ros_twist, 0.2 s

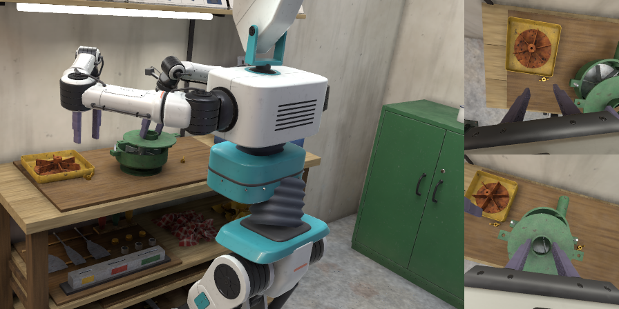R 494 44 164, 34 2 -94, 4 -100 0, 55. L 545 258 163, 0 0 -100, 17 -99 0, 62. Base. Camera -802 1047 708, 63 -70 -34, -71 -70 12

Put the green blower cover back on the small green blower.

right_twist: {linear: {x: 0.007, y: 0.002, z: -0.001}, angular: {x: 0.00, y: 0.00, z: 0.00}}
right_gripper: {position: 0.045}
left_twist: {linear: {x: 0.000, y: 0.000, z: 0.000}, angular: {x: 0.00, y: 0.00, z: 0.00}}
left_gripper: {position: 0.062}
cmd_vel: {linear: {x: 0.000, y: 0.000}, angular: {z: 0.00}}
